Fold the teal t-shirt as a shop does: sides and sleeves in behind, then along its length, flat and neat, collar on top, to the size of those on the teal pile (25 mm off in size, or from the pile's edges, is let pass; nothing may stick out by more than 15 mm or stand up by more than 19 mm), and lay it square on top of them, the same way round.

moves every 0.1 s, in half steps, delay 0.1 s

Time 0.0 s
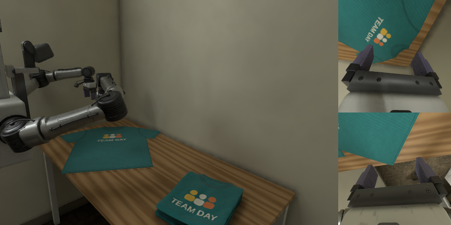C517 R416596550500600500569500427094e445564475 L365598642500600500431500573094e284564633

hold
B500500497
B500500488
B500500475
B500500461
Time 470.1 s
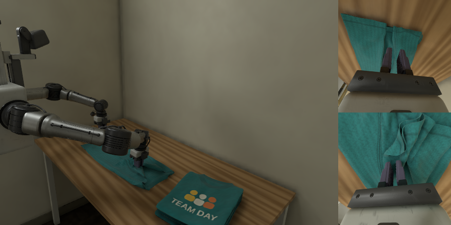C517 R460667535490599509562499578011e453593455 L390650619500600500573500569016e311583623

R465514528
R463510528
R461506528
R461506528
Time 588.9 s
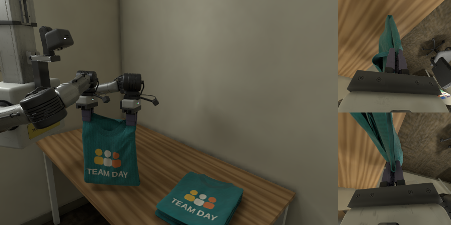C517 R410586486497599490474490404006e398550408 L460586473497600491474490404005e449557552

B500500413
B500500414
L500500500 B500500415
B500500417
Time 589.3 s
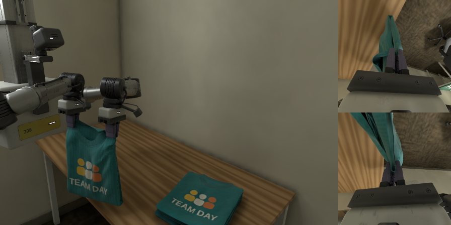C517 R400586467495599491451490414006e369550394 L445586442495600492451490413005e455557522

B500500419
B500500422
B500500425
B500500428
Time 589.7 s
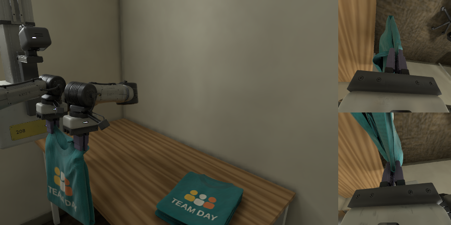C517 R385586451493599493430490429006e340550389 L422586415493600493430490429005e453557493

B500500432
B500500436
B500500441
B500500445
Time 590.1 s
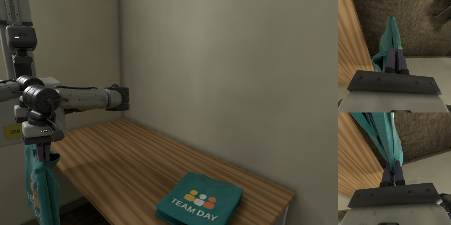C517 R374586443492599494419490442006e316550390 L403586401492600494419490442005e446557470

B500500450
B500500455
B500500460
B500500465
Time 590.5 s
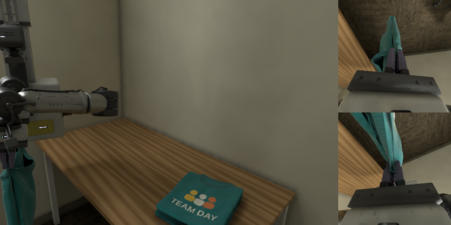C517 R363586437491599496412490454006e299550393 L386586392491600496412490454005e439557455

B500500471
B500500477
B500500483
B500500489
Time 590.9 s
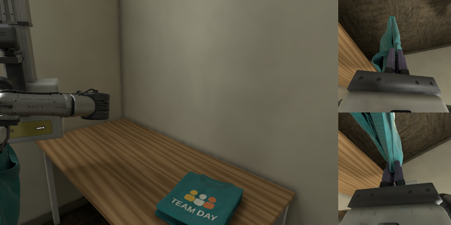C517 R356586435490599496408490462006e290550395 L376586388491600496408490462005e435557448

B500500494
B499503498
B496510500
B491520500
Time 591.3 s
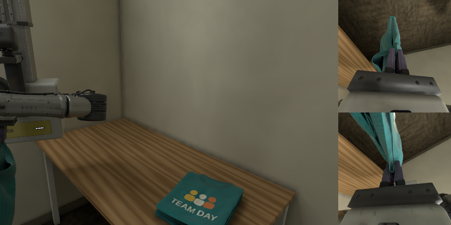C517 R356586435490599496408490463006e290550397 L375586387491599496408490463005e435557448

B487529500
B484538500
B481546500
B477552499
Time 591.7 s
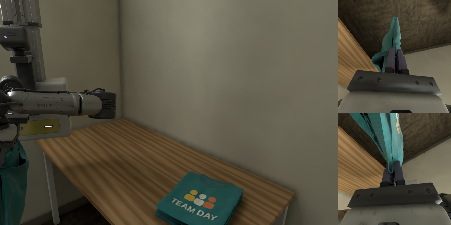C517 R368586447490599496408490463006e302550408 L387586399491599496408490463005e447557459

B475557499
B474561499
B473563500
B472565500
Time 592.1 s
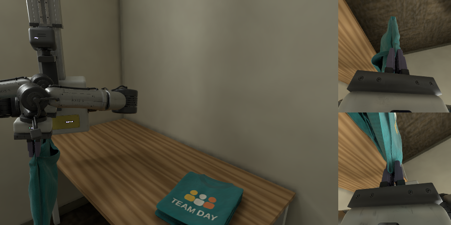C517 R385586464490599496408490463006e322550428 L404586416491599496408490463005e466557478

B472564500
B473562499
B474559499
B476555500
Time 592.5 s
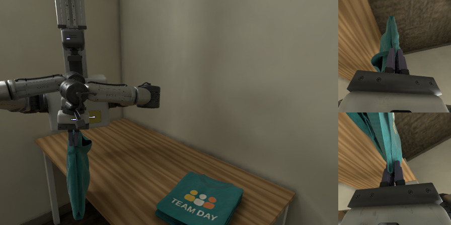C517 R408586486490599497407490464006e342550448 L427586439491599496407490463005e487557498

B479549500
B482542500
B485534499
B489525500
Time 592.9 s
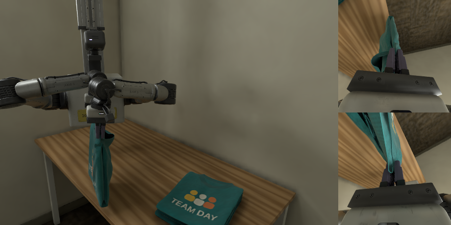C517 R423586501490599497407490464006e357550462 L442586453491600496407490463005e501557512

B493515500
hold
hold
hold
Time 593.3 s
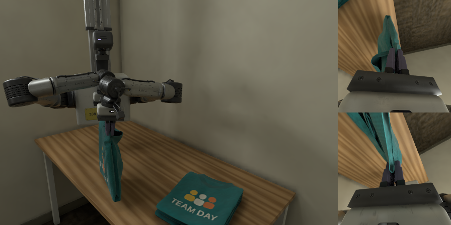C517 R426586504490599497407490464006e359550465 L445587456491599496407490463005e504557515

hold
hold
hold
hold
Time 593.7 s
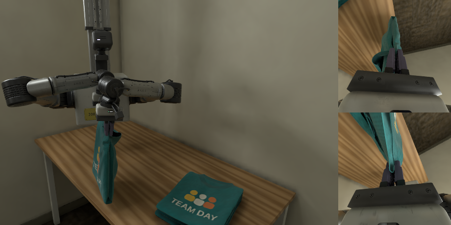C517 R425586503490599497407490464006e359550465 L444586455491599496407490463005e504557515

hold
hold
hold
R500494500e500494500 L500494500e500494500
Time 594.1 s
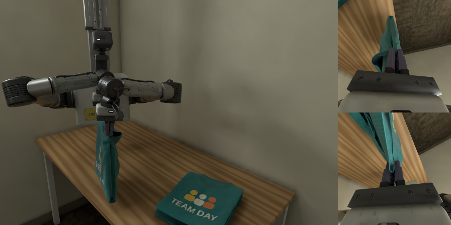C517 R425586503490599497407490464006e359550465 L444586455491599496407490463005e504557515

R500480500e500480500 L500480500e500480500
R500464500e500466500 L500464500e500466500
R500454498e500456500 L500452498e498456500
R500444500e500448502 L500444498e498450500
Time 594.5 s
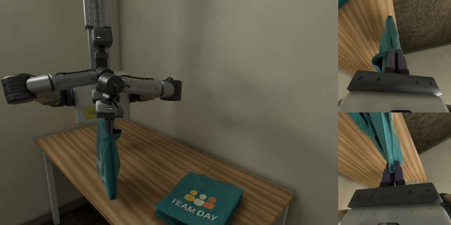C517 R425581503490599496407490464006e359544465 L444581455491599496407490463005e504551515

R500446500e500448502 L500446500e498450500
R500454500e500454500 L500454500e500454500
R500456500e500456500 L500458500e500456500
R500456500e500456500 L500458500e500458500
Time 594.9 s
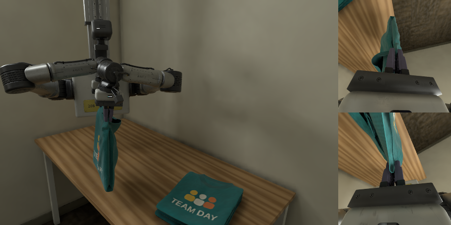C517 R425570503490599497407490464006e359533465 L444570455491599496407490463005e504540515

R500456500e500456500 L500456500e500458500
R500458500e500456500 L500458500e500458500
R500458500e500456500 L500456500e500456500
R500458500e500456500 L500458500e500456500
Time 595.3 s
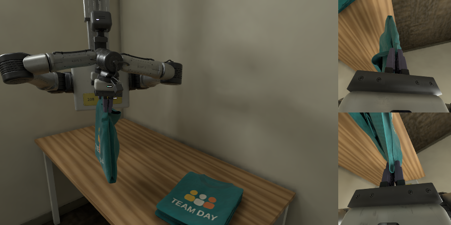C517 R425561503490599497407490464006e359524465 L444561455491599496407490463005e504531515

R500464500e500462498 L500466500e502460500
R500480500e500474498 L500480500e502474500
R500494500
hold
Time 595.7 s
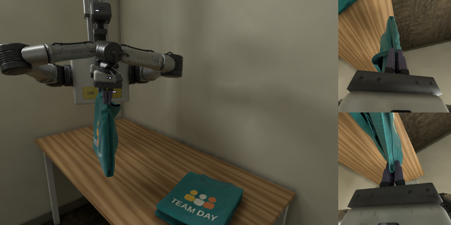C517 R425555503490599497407490464006e359518465 L444555455491600496407490463005e504526515

hold
hold
hold
hold
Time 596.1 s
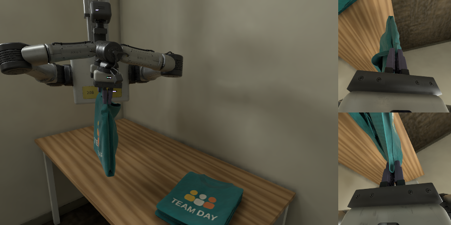C517 R425555503490599497407490464006e359519465 L444555455491599496407490463005e504526515

hold
hold
hold
hold
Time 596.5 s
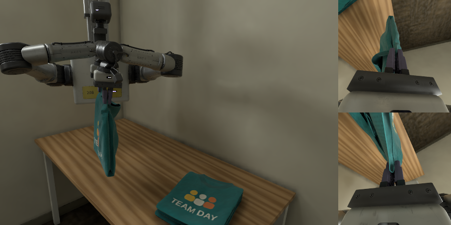C517 R425555503490599497407490464006e359519465 L444555455491599496407490463005e504526515

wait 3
R502500498 L502500498
R504500496 L506500498
R508500494500498500500 L510500497498498500500
R510500493498498498500 L516502495
R515502489498496498500 L520502493498496500500
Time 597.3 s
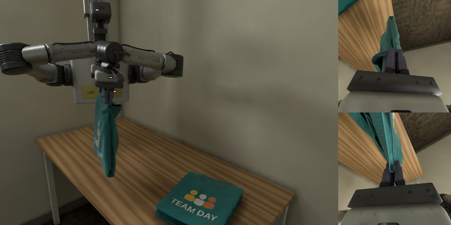C517 R427555502491599496408490462006e360519465 L446556455491599495408490463005e505526515

R519504485498496498500 L526502491498496498500
R525504483498496496500 L531504490496494498500
R529504481498494496500 L537506488496494498500
R531504478496492496500 L541506486496492500500
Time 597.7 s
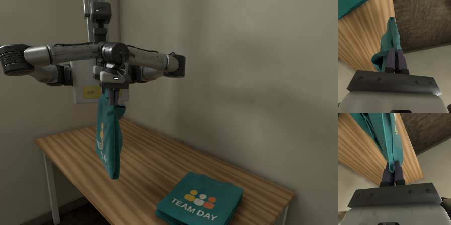C517 R433557498493600495410492458006e363520465 L454557452492599492410490458005e508527517

R535506474496492496500 L547506482494490500500
R539508472496492496500 L551506481494490498500
R544508470496490494500 L555508481494490498500
R544508468496490494500 L559508479492490498500e523500515
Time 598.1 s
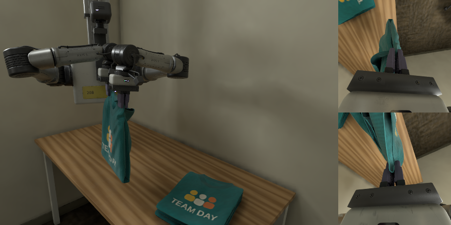C517 R440558493497600492412493453006e367522465 L463558449494599488413489453005e513528519

R544508468496490494500 L559510479492488498500
R546508468496490494500 L559508479492488498500
R546508466496488494500 L557510481494488498500
R544508468494488494500 L559508481494488498500
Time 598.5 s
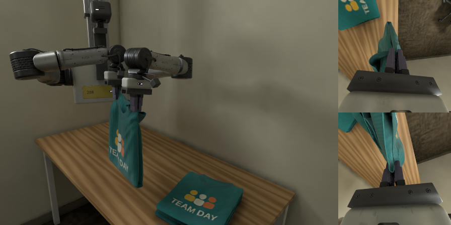C517 R450560485502599489416496445006e372525465 L477560444497598483417488445005e517529522

R544510468494490494500 L559508479494490498500
R546510468496490494500 L557508479492490498500
R546508468496490494500 L559510479492488498500
R544508468496488494500 L559510479492488498500
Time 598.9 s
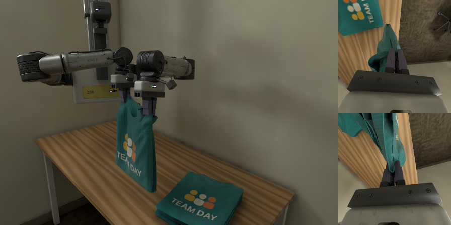C517 R459562479506599487420497440006e377527466 L488562440500598478421486440005e520531524

R544510468496488494500 L557510479494488498500e509504510
R544510468496490494500 L559510481494488498500e508500506
R546510468496490494500 L559510481492488498500
R546510468496488494500 L559510479492488498500
